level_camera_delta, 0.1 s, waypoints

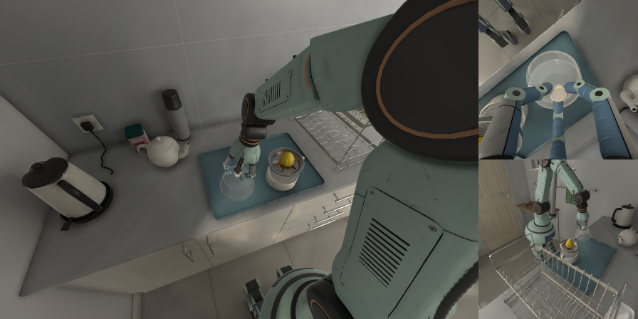R -3 503 354, -21 98 -5, -67 -10 73, 22, tips 0 -19 146, 17 10 146, -16 9 146. Base. Camera 675, 0 77 63, 100 0 0

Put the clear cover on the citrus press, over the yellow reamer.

R537459514499512500486t500516492i481487489m517491491 B500500500
